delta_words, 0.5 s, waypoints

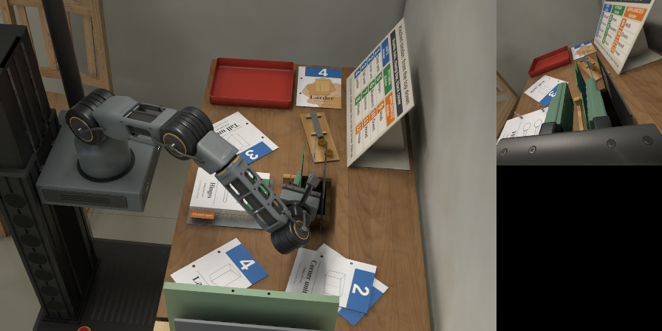R 142 1251 1134, 22 6 97, 96 14 -22, 19. Base. Camera 1464, 0 73 69, 100 0 0

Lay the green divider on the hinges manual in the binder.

R left 9 down 91 near 40 tipnear 16 ccw 6 tipright 6 B500500500
